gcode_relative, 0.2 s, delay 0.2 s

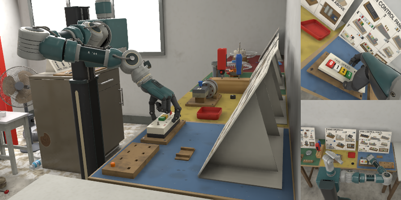R 458 -355 56, 1 1 -100, 100 1 1, 58, tips 15 9 124, 24 82 125, 6 82 125, -10 40 66, -21 39 59. Camera 824 -1332 383, -38 89 -24, 92 38 -6

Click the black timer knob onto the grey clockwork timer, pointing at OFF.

G91 G1 X8.6 Y29.6 Z32.3 A-0.4 B0.2 C4.4 S37.8
M100 (thumb) 0.0 5.3 -1.1
M100 (index) 0.0 -1.5 0.0
M100 (middle) 0.0 -1.4 -0.5
